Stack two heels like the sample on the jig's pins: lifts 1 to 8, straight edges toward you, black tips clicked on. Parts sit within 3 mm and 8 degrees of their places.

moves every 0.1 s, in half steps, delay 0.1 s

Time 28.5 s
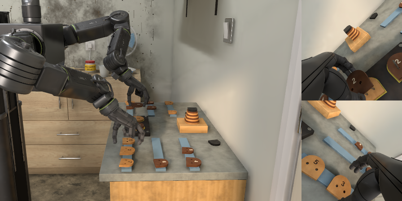C516 R483595465501600501600499500066t512500604i520578605m505579605r492534555l482533550e429525399 L488584538499600501400499495044t513491605i520434605m505434606r492465547l482465543e463503602

hold
hold
hold
R499498504 L499500504
hold
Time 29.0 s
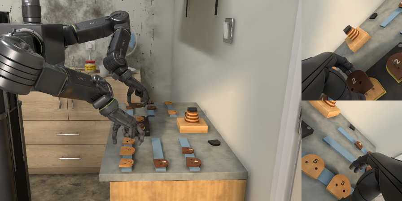C516 R483595465501600501600499500066t512500604i520578605m505579605r492534555l482533550e429525399 L488585537499600501400500495044t513491605i520434605m505434606r492465547l482465543e464503602

R499498504
hold
hold
hold
R500518500498502500500t500505500i500495500m500495500 L498500502502500500500
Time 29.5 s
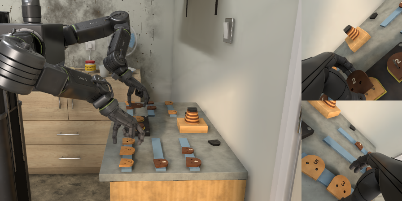C516 R483595465501600501600499500066t512500604i520578605m505579605r492534555l482533550e430525399 L488585538499600501400499495044t513491605i520434605m505434606r492465547l482465543e463504603

R500536498498502502500 L498504502506500499500
R500544498t500505500i500495500m500495500 L498508502
R500538498t500505500i500495500m500495500 L498512502
R498524500t500505500i500495500m500495500 L498514502
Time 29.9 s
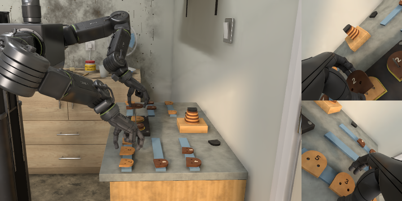C516 R483600465500600500600500499055t512505604i520572605m505573605r492534555l482533550e431526400 L488586538500600504400500495044t513491605i520434605m505434606r492465547l482465543e464504601

Rt500505500i500495500m500495500 L498518502
Rt500504500i500495500m500495500 L498538502
Rt500504500i500495500m500495500 L498558500e514540486
Rt500499500i499500500m500495500 L498562500e514542484
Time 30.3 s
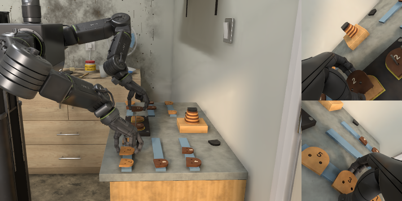C516 R483602465500600500600500499045t512510604i520567605m505567605r492534555l482533550e432527401 L488590538500600504400500495044t513491605i520434605m505434606r492465547l482465543e465506601

Rt500502500i500499500m500500501 L498552500e510536488
Rt501508500i500497500m500499500r500500499l500500499 L498532502e505522495
Rt501513499i500494499m500497499r500500497l500500498
Rt501513498i499494499m500495498
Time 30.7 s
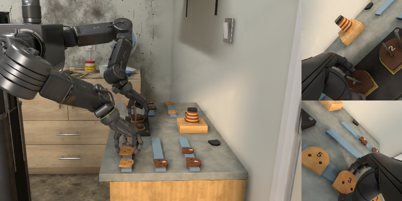C516 R483602465500600500600500499044t513510605i520566606m505566606r492534554l482533549e432527401 L488598538500600504400500495044t513491605i520434605m505434606r492465547l482465543e467512599

Rt501513498i499492499m500493498r500500498l501500498
Rr500500498l501500498
Rr500500498
R498488502m500494499r500500498l500500498 Lt501493500i500503500m500503500
R498470502 Lt500499500i500499500m500500501
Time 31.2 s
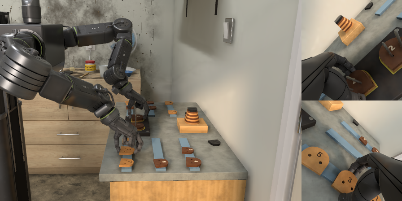C516 R483602464500600500600500499042t513511604i520566605m505566605r492534551l483533547e432527401 L489598538500600504400500495044t513491605i520434605m505435605r492465547l482465543e467512599

R500452512r500500498l500500498 Lt500501500m500499500
R500440528e515478506 Lt500501500i500498500m500499500
R503440546500498500500e540474520 L497486509t500502500i500498500m500498499
R506450562t500513499r499501499l500501499 L497462519t500503500i500497500m500497500
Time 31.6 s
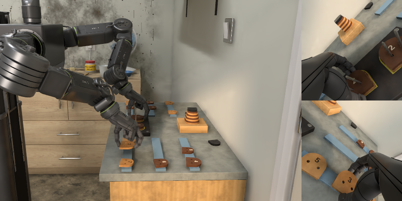C516 R483596466500600500600500499042t513511604i520566605m505566605r492534549l482533544e432526400 L488598538500600504400500495048t513493605i520432605m505433606r492465547l482465543e467512598

R507460572 L495450545t500507500i500491500m500490500r500501503l500502502
R507464580500498500500 L493456580t500507500i500490500m500490500l500501502
R507468582 L489470607500498500500t500504500l501501505e443472600
R507468584500496500500i499493499r500501499l500501499e577476563 L483484622500496500500r500500505l500500503e431482612
